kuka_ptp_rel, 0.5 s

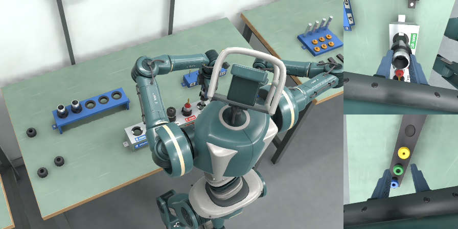R joints 67 85 -89 123 -103 73 -80, 323 -366 878, -1 0 -100, 86 50 0, 39. L joints 103 -6 -103 90 -77 77 -6, 351 -117 983, 0 1 -100, -99 17 0, 32. Torso joints 419. Base. Camera -480 543 2307, 49 -29 -82, -44 -90 6

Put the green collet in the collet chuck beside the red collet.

R: PTP_REL {A1 -0.95, A2 1.25, A3 -0.82, A4 -1.17, A5 -0.85, A6 -2.05, A7 -1.98}
L: PTP_REL {A1 -3.49, A2 -1.97, A3 -5.81, A4 -1.09, A5 -2.79, A6 -5.53, A7 9.72}
L: GRIP(22.1)
